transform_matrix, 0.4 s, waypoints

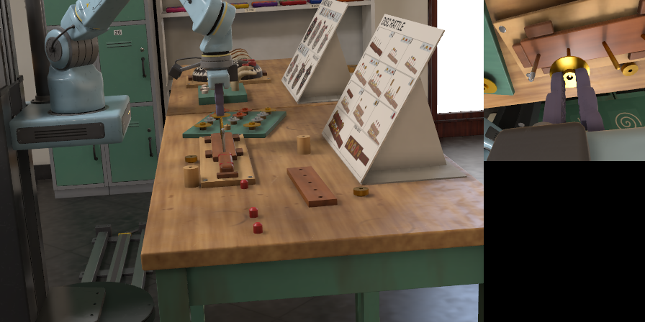R 437 -486 89, 0 0 -100, 1 -100 0, 12. Base. Camera 397 -2209 405, 5 97 -25, 100 -6 -6
matrix: 1.000 0.007 -0.002 0.437 0.007 -1.000 0.000 -0.486 -0.002 0.000 -1.000 0.089; gripper: 0.012
base: 0.000 0.000 0.000

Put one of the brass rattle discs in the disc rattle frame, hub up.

matrix: 1.000 0.000 0.000 0.437 0.000 -1.000 0.000 -0.486 0.000 0.000 -1.000 0.078; gripper: 0.000
